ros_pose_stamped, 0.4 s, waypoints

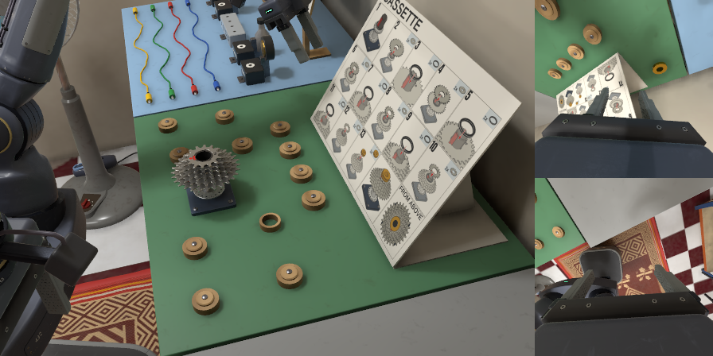R 373 -297 246, 0 0 -100, 0 -100 0, 110. L 578 452 151, 46 -19 -87, 37 93 -1, 54. Base. Camera 634 -540 665, -12 76 -64, 99 10 -7
right_pose: {position: {x: 0.3727, y: -0.2967, z: 0.2459}, orientation: {x: -1.000, y: 0.000, z: 0.001, w: 0.000}}
right_gripper: {position: 0.1100}
left_pose: {position: {x: 0.5777, y: 0.4519, z: 0.1509}, orientation: {x: 0.184, y: 0.949, z: -0.052, w: 0.251}}
left_gripper: {position: 0.0540}
base: {forward: 0.0000, left: 0.0000, turn_left: 0.000}

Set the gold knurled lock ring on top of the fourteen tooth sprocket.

right_pose: {position: {x: 0.3728, y: -0.2965, z: 0.2459}, orientation: {x: -1.000, y: 0.000, z: 0.001, w: 0.000}}
left_pose: {position: {x: 0.6437, y: 0.5254, z: 0.0865}, orientation: {x: 0.184, y: 0.949, z: -0.049, w: 0.253}}
base: {forward: -0.0001, left: -0.0001, turn_left: 0.000}
